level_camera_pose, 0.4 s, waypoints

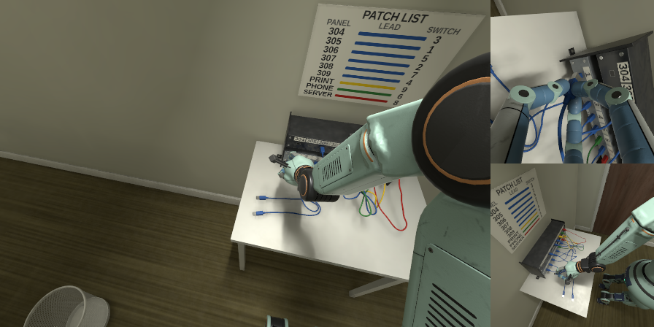R 153 575 448, -6 66 75, 84 -38 39, 7, tips 0 -12 147, 6 4 144, -11 10 147. Base. Camera 758, 0 78 62, 100 0 0
R538644362494566575584462539007t500500500i500500500m500500500 B500500500

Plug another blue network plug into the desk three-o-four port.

R547646377518546587589456505000t500513493i489494493m517486488
